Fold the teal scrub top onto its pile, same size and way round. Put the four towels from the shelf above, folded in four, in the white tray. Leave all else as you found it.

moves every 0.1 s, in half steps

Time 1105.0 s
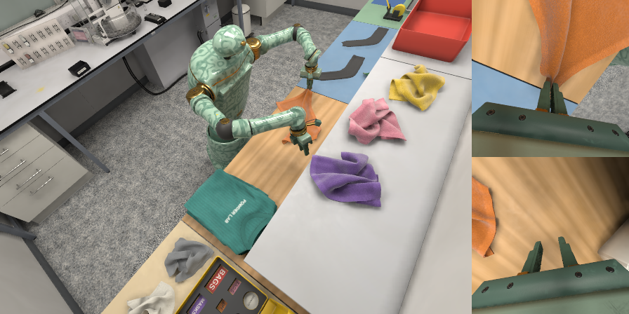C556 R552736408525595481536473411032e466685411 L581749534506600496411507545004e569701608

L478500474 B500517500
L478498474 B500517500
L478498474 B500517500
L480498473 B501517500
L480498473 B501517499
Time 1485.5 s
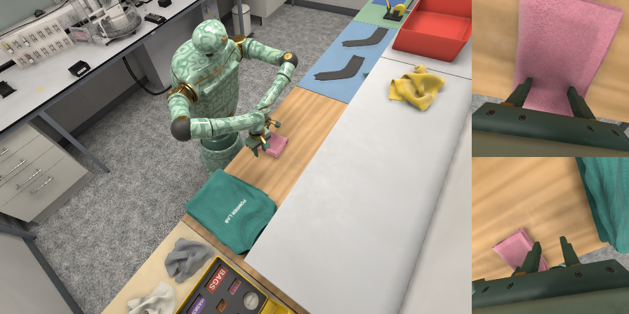C556 R499732409506600496422502438038e429658391 L504761454500600500440500420070e542684511

hold
hold
L490504507
L482504516
L474504519
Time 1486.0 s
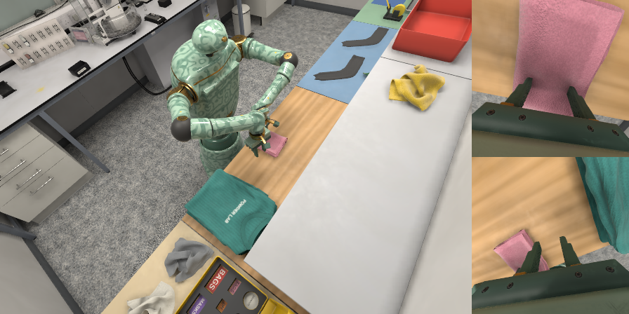C556 R499733409505600496422502438038e429659391 L503761455500600499440500420070e543683511

L474502519
L474504519
L476504521
L474504522
L474504519
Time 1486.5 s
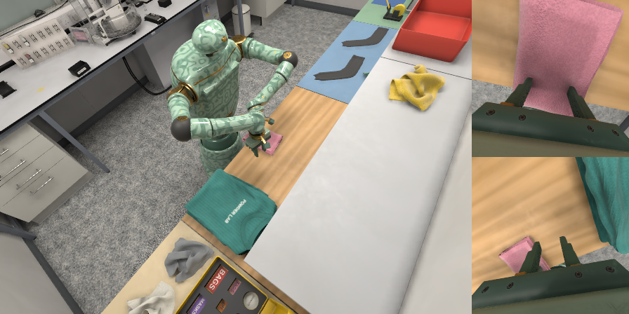C556 R499733409506600496422502438038e429658391 L497761460501600499440500420070e542682511

L482504513
hold
hold
hold
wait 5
R492488503500504497500 L500476503499504498500e504488505
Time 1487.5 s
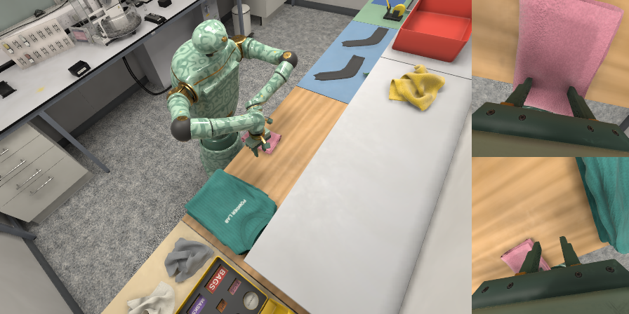C556 R499732409506600496421502438038e429658391 L495761461501600499440500420070e542682510

R486478505500508497500e481484502 L504450502499506496500e503468508
R482476506498510497500 L512446503497512490500
R482480509498510497500 L519456506495518486500
R483484508500510497500 L530470510494524482500
R485484506500510497500 L534478512496528478500
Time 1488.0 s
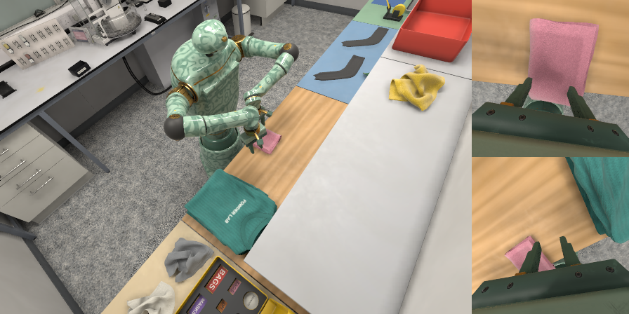C556 R495727410509599495416504446038e424655391 L501750462512599494428505430070e543673513

R485484506498510497500 L535482514495530476500
R483484508498510497500 L535484514495530476500
R484484509499510496500 L535484514495528476500
R486486508500510497500 L534484512495528476500
R485486506499510498500 L533482511495530476500
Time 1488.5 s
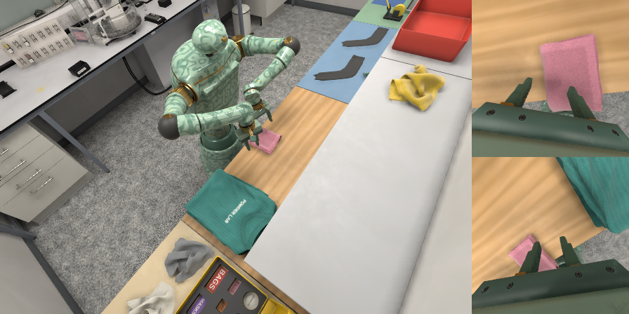C556 R491724412511599493412506453038e419654391 L509746465528595485416517449070e545668517

R485486506498510497500 L534482512495530476500
R486484508499510496500 L534482512495528476500
R484484509500510497500 L533482511495528476500
R483484508499510498500 L533484511495530476500e518502531
R485486506498510497500 L534484512495528476500
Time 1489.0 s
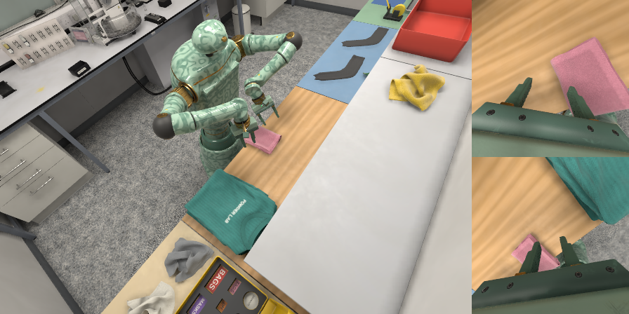C556 R487720414513599490408508461038e415652391 L518742468542586471410534472070e548666524

R485488506499510496500 L535490514500524473500
R485488506500508497500 L535496514504522469500
R484490505500508497500 L537498513506520468500
R485490506500508497500 L538500514506520468500
R486488505500508497500 L539500516506518468500
